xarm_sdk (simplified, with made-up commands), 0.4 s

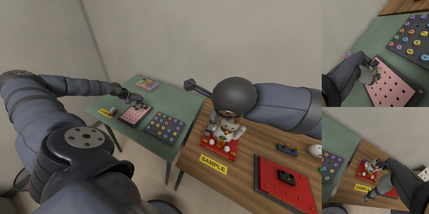R 433 85 270, 0 0 -100, 100 0 0, 96, tips 15 -12 123, 21 106 124, 4 106 125, -13 107 122, -28 104 102. L 421 535 61, 2 0 -100, -99 17 -2, 5, tips 15 -32 124, 16 -60 125, 7 -45 63, -11 -43 55, -22 -42 51. Base. Camera 111 56 601, 53 49 -69, 67 -74 0
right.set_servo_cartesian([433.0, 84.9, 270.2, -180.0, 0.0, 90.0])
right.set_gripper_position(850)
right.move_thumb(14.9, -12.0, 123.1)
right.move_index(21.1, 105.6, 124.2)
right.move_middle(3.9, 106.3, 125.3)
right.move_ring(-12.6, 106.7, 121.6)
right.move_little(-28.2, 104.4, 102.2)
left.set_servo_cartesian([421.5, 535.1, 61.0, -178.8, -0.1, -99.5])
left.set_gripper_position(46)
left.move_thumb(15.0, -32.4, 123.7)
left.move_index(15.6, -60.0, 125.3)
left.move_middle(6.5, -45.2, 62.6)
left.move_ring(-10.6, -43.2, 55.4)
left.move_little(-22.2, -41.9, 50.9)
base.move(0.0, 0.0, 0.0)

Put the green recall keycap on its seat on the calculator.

right.set_servo_cartesian([432.8, 84.8, 270.4, -180.0, 0.0, 90.0])
left.set_servo_cartesian([431.3, 572.2, 58.6, -178.4, 0.1, -115.8])
left.set_gripper_position(0)
left.move_thumb(16.1, -45.0, 119.7)
left.move_index(17.6, -46.3, 120.2)
left.move_middle(6.4, -44.7, 63.3)
left.move_ring(-10.8, -43.6, 55.2)
left.move_little(-21.6, -41.5, 51.4)
